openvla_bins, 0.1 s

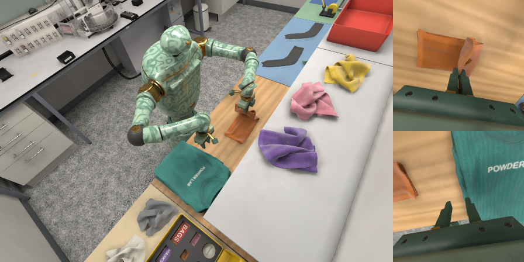R 51 70 1061, 13 55 83, -60 71 -37, 32. L 293 -123 1150, 18 50 85, 59 -75 31, 5. Base. Camera 1054, -12 -55 -82

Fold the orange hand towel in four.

128 128 128 128 128 128 74 128 128 128 128 128 128 0 128 124 128
